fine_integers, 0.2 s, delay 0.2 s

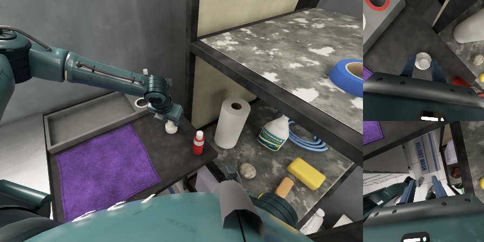R 251 -31 919, 21 38 -90, 70 -70 -13, 42. L 506 169 949, 33 -6 -94, -19 -98 0, 38. Base. Head 15 48. Camera 106 20 1423, 65 17 -74, 26 -97 0
25061,-3110,91929,-26189,-10374,-4932,4195,50643,16888,94930,30526,-2953,5258,3786,0,0,0,2601,8384

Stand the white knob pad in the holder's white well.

25049,-3135,91874,-26190,-10376,-4929,4195,50696,16913,94233,30537,-2919,5249,1884,-1,-1,0,2601,8378
